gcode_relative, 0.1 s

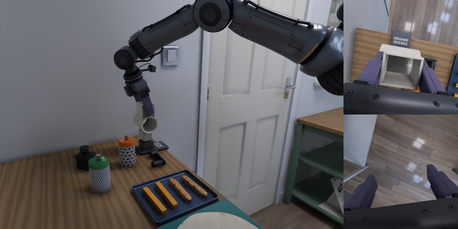R 318 38 322, -3 16 -99, 83 -55 -11, 94. L 421 708 176, 14 -31 -94, -92 -40 0, 62. Base. Camera -435 717 420, 95 -12 -30, -12 -99 1

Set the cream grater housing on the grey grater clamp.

T2 G91 G1 X0.1 Y0.3 Z-2.1 A0.0 B0.0 C0.0 S52.0
